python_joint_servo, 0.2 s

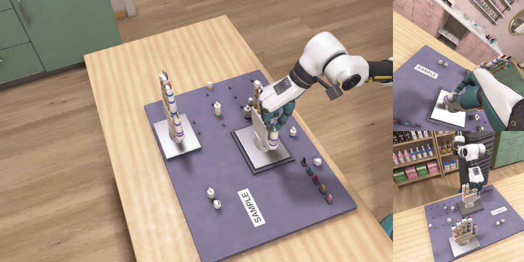R joints 30 22 86 12 -78 15, 579 -402 1014, 4 2 -100, 95 -30 3, 0, tips 15 40 124, 16 56 125, 7 46 63, -10 42 56, -22 42 51. Torso joints 451. Base. Camera 1010 107 1783, -25 -60 -76, -87 49 -9
arm.servo_j([0.516, 0.383, 1.504, 0.215, -1.359, 0.266])
arm.gripper.move(0.000)
arm.move_thumb(0.015, 0.040, 0.124)
arm.move_index(0.016, 0.056, 0.125)
arm.move_middle(0.007, 0.046, 0.063)
arm.move_ring(-0.010, 0.042, 0.056)
arm.move_little(-0.022, 0.042, 0.051)
torso.move(0.451)
base.move(0.000, 0.000, 0.000)

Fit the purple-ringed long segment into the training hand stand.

arm.servo_j([0.509, 0.380, 1.499, 0.212, -1.347, 0.266])
arm.move_thumb(0.018, 0.063, 0.113)
arm.move_index(0.021, 0.032, 0.114)
arm.move_middle(0.007, 0.045, 0.063)
arm.move_ring(-0.011, 0.042, 0.057)
